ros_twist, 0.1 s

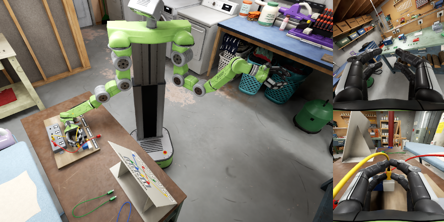R 376 -525 86, 92 38 -5, 38 -92 2, 0, tips 18 -1 145, 18 8 147, -18 11 144, -18 -10 144. L 493 646 541, 54 83 -10, 71 -52 -47, 29, tips 18 23 147, 18 -23 146, -18 -23 146, -18 23 146. Base. Camera 1128 -162 1078, -68 19 -71, 21 98 6

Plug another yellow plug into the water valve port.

right_twist: {linear: {x: 0.003, y: -0.005, z: 0.026}, angular: {x: 0.00, y: 0.00, z: 0.00}}
right_gripper: {position: 0.000}
right_thumb: {thumb_x: 0.000, thumb_y: 0.000, thumb_z: 0.000}
right_index: {index_x: 0.000, index_y: 0.000, index_z: 0.000}
right_middle: {middle_x: 0.000, middle_y: 0.000, middle_z: 0.000}
right_ring: {ring_x: 0.000, ring_y: 0.000, ring_z: 0.000}
left_twist: {linear: {x: 0.003, y: -0.006, z: 0.001}, angular: {x: 0.00, y: 0.00, z: 0.00}}
left_gripper: {position: 0.029}
left_thumb: {thumb_x: 0.000, thumb_y: 0.000, thumb_z: 0.000}
left_index: {index_x: 0.000, index_y: 0.000, index_z: 0.000}
left_middle: {middle_x: 0.000, middle_y: 0.000, middle_z: 0.000}
left_ring: {ring_x: 0.000, ring_y: 0.000, ring_z: 0.000}
cmd_vel: {linear: {x: 0.000, y: 0.000}, angular: {z: 0.00}}
